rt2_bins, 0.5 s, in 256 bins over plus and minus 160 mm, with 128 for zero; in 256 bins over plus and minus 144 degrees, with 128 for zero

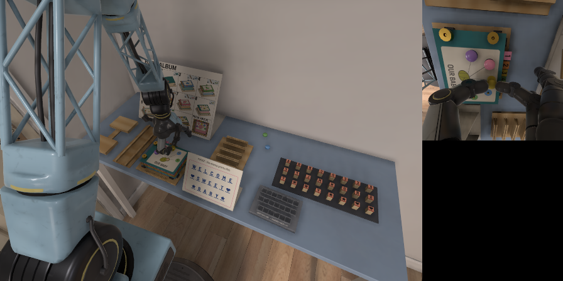R 559 109 860, 2 -1 -100, 100 -9 2, 12, tips 0 -20 159, 30 94 176, 0 15 161, -30 95 176. Base. Camera 51 -281 1540, 63 26 -73, 34 -94 -4

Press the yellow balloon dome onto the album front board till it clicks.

0 128 130 123 128 128 128 255 128 128 128 128 128 128 128 128 128 128 128 128 128 128 128
